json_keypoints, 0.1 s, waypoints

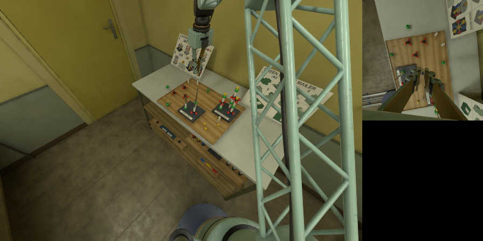R 831 485 281, 2 1 -100, 79 -61 1, 13. Base. Camera 47 241 784, 54 25 -80, 42 -91 0
{"arm": {"points": [827.7, 484.2, 401.2, 817.3, 495.4, 281.0, 843.7, 475.1, 281.4]}, "base": [0.0, 0.0, 0.000]}

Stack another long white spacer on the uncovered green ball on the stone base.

{"arm": {"points": [744.9, 443.3, 406.2, 733.1, 452.1, 286.2, 756.8, 433.9, 286.2]}, "base": [-0.1, 0.0, 0.000]}
